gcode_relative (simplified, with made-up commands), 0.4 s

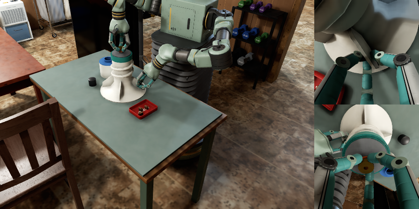R 494 -111 1011, 0 0 -100, -4 -100 0, 23, tips 0 -18 144, 14 2 144, -19 18 147. L 448 -31 803, 31 -49 -81, -84 -54 0, 0, tips 0 15 145, 4 -1 146, -6 -1 145. Base. Camera 1360 673 1550, -67 -43 -61, -56 83 3

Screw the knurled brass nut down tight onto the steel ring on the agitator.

T1 G91 G1 X-3.2 Y-0.6 Z1.3 A0.1 B-0.3 C5.2 S29.1
T1 M100 (thumb) 0.0 -2.7 0.2
T1 M100 (index) 2.5 1.3 0.4
T1 M100 (middle) -2.6 1.4 0.2
T2 G91 G1 X0.0 Y0.0 Z-0.5 A0.0 B0.0 C0.0 S37.0
